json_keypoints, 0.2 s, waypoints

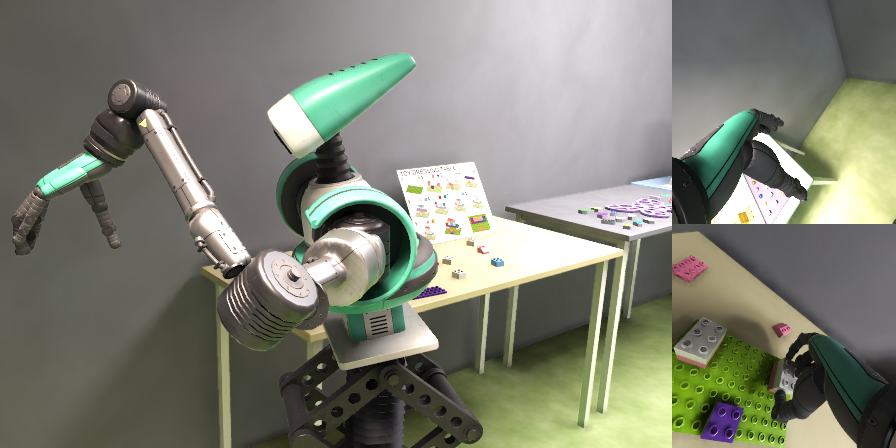R -42 -821 780, 1 -1 -100, 41 -91 1, 32, tips 13 15 109, 18 80 110, 6 45 63, -10 43 56, -22 41 51. L 489 262 1164, 0 0 -100, -100 0 0, 96, tips 15 12 123, 21 -106 124, 4 -106 125, -13 -107 122, -28 -104 102. Base. Camera 279 1218 1428, -17 -95 -25, -98 17 2
{"right": {"points": [-43.5, -820.2, 900.2, -52.5, -797.2, 779.9, -31.3, -844.9, 780.5], "thumb": [12.8, 15.2, 109.1], "index": [17.6, 80.1, 110.2], "middle": [6.4, 44.7, 63.0], "ring": [-9.8, 43.2, 56.2], "little": [-21.9, 41.5, 51.4]}, "left": {"points": [488.8, 262.0, 1284.3, 430.5, 262.5, 1164.4, 546.5, 262.3, 1164.2], "thumb": [15.1, 12.0, 123.1], "index": [21.1, -105.7, 124.2], "middle": [4.0, -106.2, 125.3], "ring": [-12.5, -106.9, 121.5], "little": [-28.1, -104.4, 102.2]}, "base": [0.0, 0.0, 0.000]}

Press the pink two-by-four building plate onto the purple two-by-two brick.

{"right": {"points": [-39.7, -818.1, 923.3, -50.1, -792.1, 802.9, -26.2, -845.9, 803.6], "thumb": [13.3, 10.0, 115.5], "index": [16.2, 85.1, 117.6], "middle": [6.4, 42.6, 70.3], "ring": [-9.8, 41.5, 61.4], "little": [-21.0, 38.9, 55.5]}, "left": {"points": [488.7, 262.8, 1284.2, 430.5, 262.9, 1164.3, 546.5, 262.8, 1164.1]}, "base": [0.4, 0.2, 0.000]}
